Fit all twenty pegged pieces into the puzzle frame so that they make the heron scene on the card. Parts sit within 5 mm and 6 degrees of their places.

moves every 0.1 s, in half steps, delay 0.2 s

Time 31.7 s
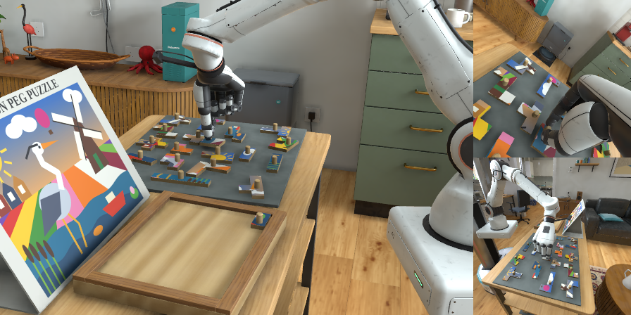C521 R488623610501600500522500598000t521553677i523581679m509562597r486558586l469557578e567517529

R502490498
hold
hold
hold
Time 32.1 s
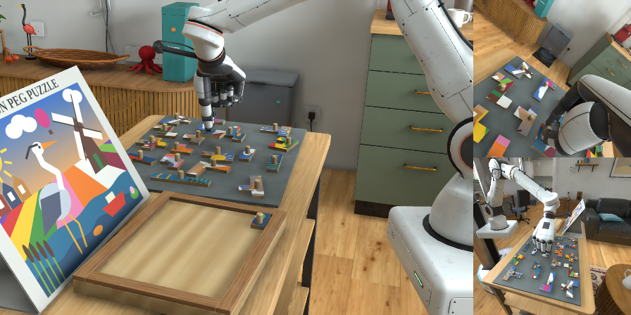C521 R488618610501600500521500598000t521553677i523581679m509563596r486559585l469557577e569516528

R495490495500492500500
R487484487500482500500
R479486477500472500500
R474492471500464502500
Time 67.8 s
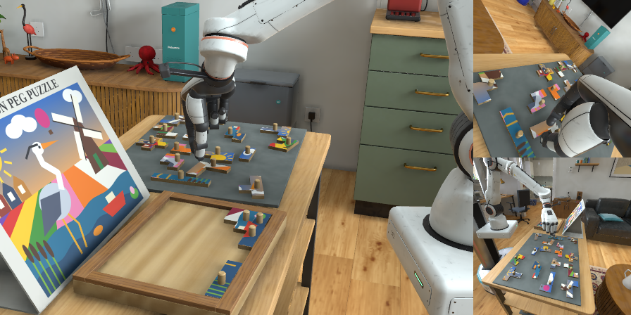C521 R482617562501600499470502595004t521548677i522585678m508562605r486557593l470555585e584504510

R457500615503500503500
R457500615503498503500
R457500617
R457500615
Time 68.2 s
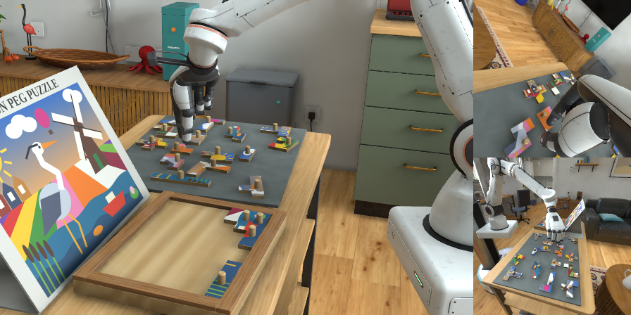C521 R473618587501600499470502595004t521548677i522585678m508562605r486557593l470555585e573511520

R457500615
R461500608
R467500593
R474502570
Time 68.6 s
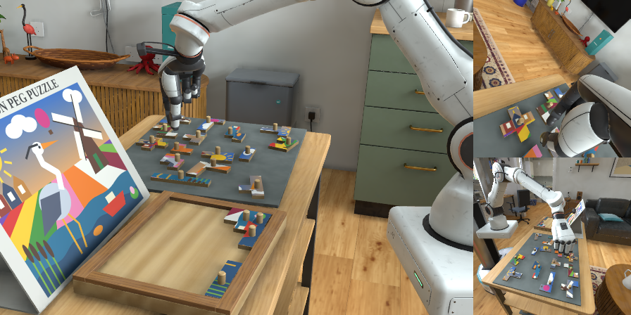C521 R463618612502600499469502595004t521548677i522585678m508562605r486557593l470555585e563522533

R484506544
R491508521
R496506507
R498504500
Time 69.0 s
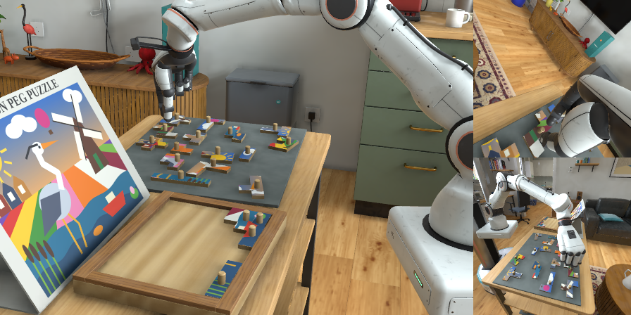C521 R458619628501600499469501595004t521548677i522585678m508562605r486557593l470555585e556534542

hold
hold
hold
hold
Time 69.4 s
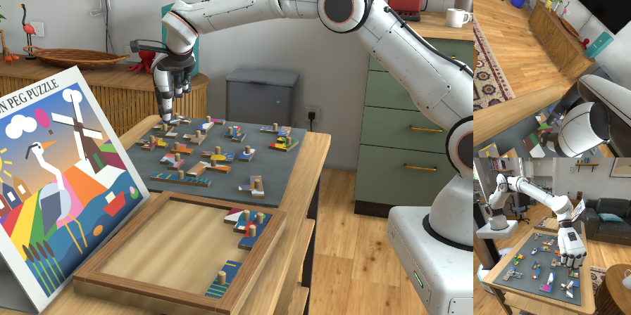C521 R457621630500600500470500595004t521548677i522585678m508562605r486557593l470555585e556535542

hold
R503496497
hold
R503496497
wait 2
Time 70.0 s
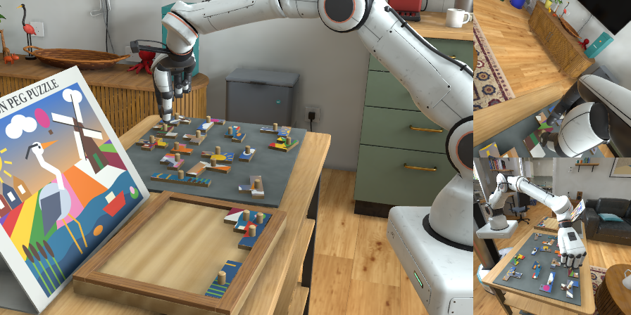C521 R457620629500600500470500595004t521548677i522585678m508562605r486557593l470555585e556534542

R500502498
R501506496
R501516496
R502522498
R502520498
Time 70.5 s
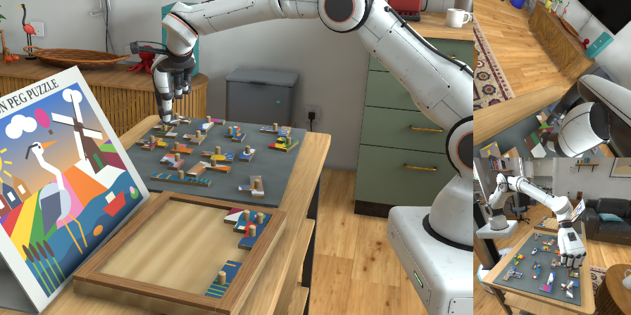C521 R457621629500600500470500595004t521548677i522585678m508562605r486557593l470555585e556534542

R502510498
hold
R502500498
hold
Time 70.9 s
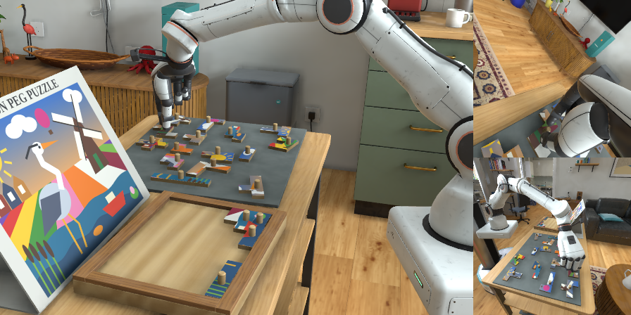C521 R457625629500600500469500595004t521548677i522585678m508562605r486557593l470555585e555535542

hold
Rt500504500i500497500
Rt500506500i500494500
Rt500506500
Rt500502499i500498499
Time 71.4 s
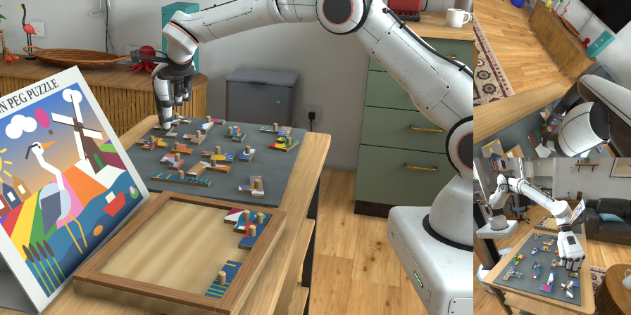C521 R457626629500600500470500595002t521550677i523583679m508562605r486557593l470555585e555535542

Rt501505498i501495498m500500499r499500499l500501499
Rm501500495r500500496l500501497
Rl501500496
Rt500505499i501495499m500500495r500500496l501501496
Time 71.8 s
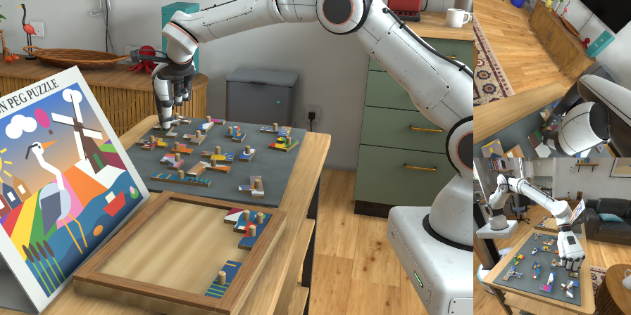C521 R457626629500600500470500595000t521552677i523581678m508562605r486557593l470556584e555535542

R500496498m500500496r500501496l501501496
R500488498
R502480498m500500497r500501497l500501498
R502468498
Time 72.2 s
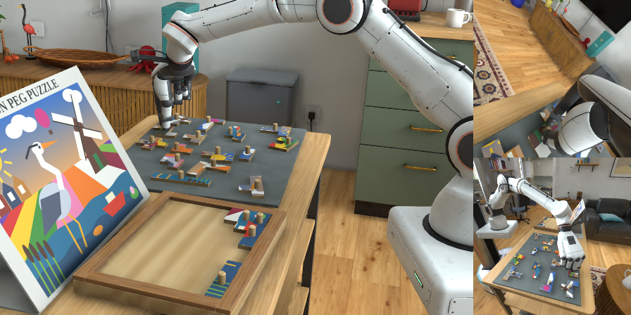C521 R457626629500600500470500595000t521552677i523581679m509563599r486557588l470557579e555535542

R502462498
R500468498
R500482498
R500492498
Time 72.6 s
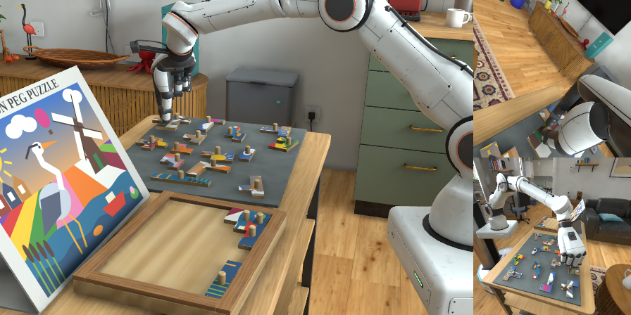C521 R457620629500600500470500595000t521552677i523581679m509563596r486558585l470558577e556534542

R502496498
hold
hold
R506490483
R512484464
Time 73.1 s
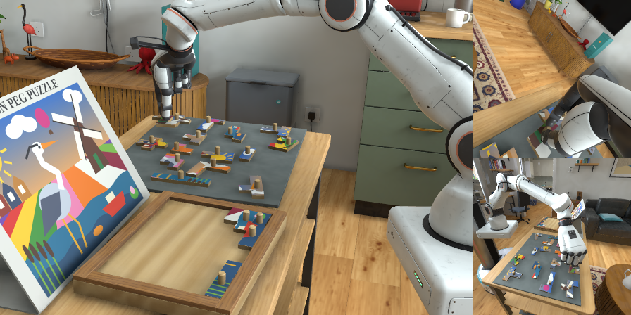C521 R457618629500600500470500595000t521552677i523581679m509563596r486558585l470558577e556534542

R520484441502502500500
R526492422
R531496400500504500500
R534496387498504498500
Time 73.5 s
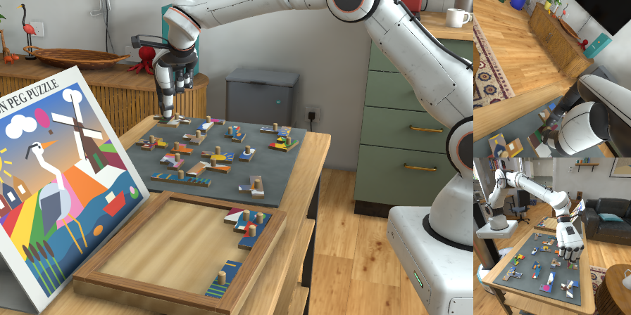C521 R458617624500600500470500595000t521552677i523581679m509563596r486558585l470558577e559527537

R537498381498504498500
R538498379498504498500
R538498377498504498500
R538498379497504497500
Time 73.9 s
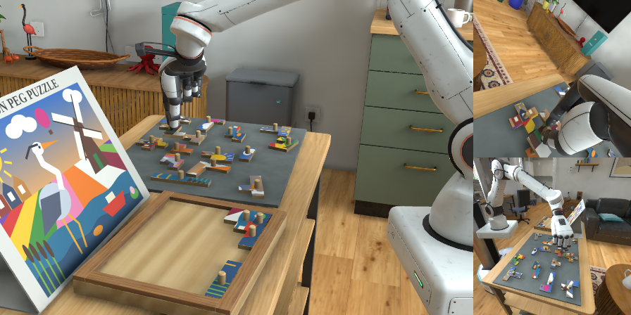C521 R466616599499600501473498596000t521552677i523581679m509563596r486558585l470558577e568515525

R538500379497504497500
R537498381497504497500
R537492381497504497500
R538486379497504497500
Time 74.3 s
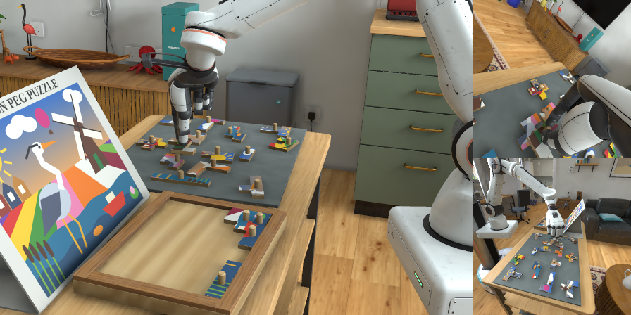C521 R474616573499600502476498597000t521552677i523581679m509563596r486558585l470558577e577508513

R535482383497504497500
R535482381497504497500
R538486379497504497500
R538490379497504497500
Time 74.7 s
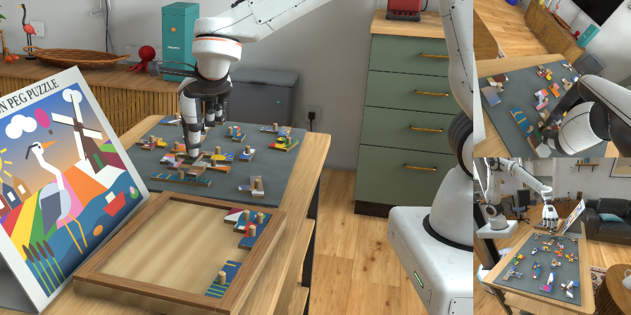C521 R482613547499600502479498598000t521552677i523581679m509563596r486558585l470558577e586503505

R537494381
R535498381497504497500
R532502394
R527506410497502497500
